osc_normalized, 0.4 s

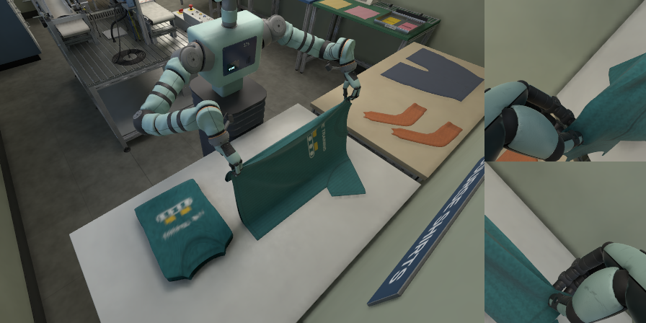R 499 -357 289, 0 0 -100, 100 0 0, 1, tips 15 35 102, 18 49 105, 4 49 104. L 499 276 289, 0 0 -100, -100 0 0, 0, tips 16 -36 103, 20 -49 105, 3 -48 104. Base. Camera 884 -634 928, -48 39 -78, 63 78 0

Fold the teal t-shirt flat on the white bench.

[-0.001, 0.001, 0.002, 0.000, 0.000, 0.000, 1.00, 0.000, 0.000, 0.000, 0.000, 0.000, 0.000, 0.000, 0.000, 0.000, 0.002, 0.000, 0.005, 0.000, 0.000, 0.000, 1.00, 0.000, 0.000, 0.000, 0.000, 0.000, 0.000, 0.001, 0.007, -0.004, 0.000, 0.000, 0.000]
